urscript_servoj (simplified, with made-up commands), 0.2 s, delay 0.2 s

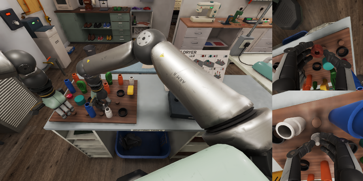R joints 104 -7 -127 68 -59 26 105, 585 38 907, 0 -1 -100, 45 89 -1, 13, tips 0 -16 144, 23 14 146, 0 14 146, -23 14 146. L joints 113 37 -119 100 -72 15 13, 549 231 982, 1 0 -100, 74 68 1, 32, tips 0 24 145, 23 -21 146, 0 -25 147, -23 -21 146. Torso joints 750. Base. Camera 132 -25 1476, 64 -23 -73, -33 -94 0
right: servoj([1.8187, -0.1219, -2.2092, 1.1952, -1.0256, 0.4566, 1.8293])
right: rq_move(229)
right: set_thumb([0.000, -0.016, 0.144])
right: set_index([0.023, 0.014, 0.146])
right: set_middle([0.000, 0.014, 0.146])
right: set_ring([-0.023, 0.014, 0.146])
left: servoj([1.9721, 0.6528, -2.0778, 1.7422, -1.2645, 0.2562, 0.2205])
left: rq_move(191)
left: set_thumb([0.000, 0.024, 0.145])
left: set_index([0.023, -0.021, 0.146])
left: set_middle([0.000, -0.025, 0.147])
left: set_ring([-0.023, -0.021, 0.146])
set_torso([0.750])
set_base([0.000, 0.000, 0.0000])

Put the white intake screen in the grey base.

right: servoj([1.8290, -0.1194, -2.2038, 1.1976, -1.0331, 0.4635, 1.8264])
right: rq_move(239)
right: set_thumb([0.000, -0.013, 0.144])
right: set_index([0.023, 0.012, 0.146])
right: set_middle([0.000, 0.011, 0.146])
right: set_ring([-0.023, 0.012, 0.146])
left: servoj([1.9726, 0.6516, -2.0771, 1.7413, -1.2652, 0.2571, 0.2208])
left: rq_move(222)
left: set_thumb([0.000, 0.018, 0.143])
left: set_index([0.023, -0.020, 0.146])
left: set_middle([0.000, -0.019, 0.146])
left: set_ring([-0.023, -0.020, 0.146])
set_base([0.000, 0.000, 0.0002])
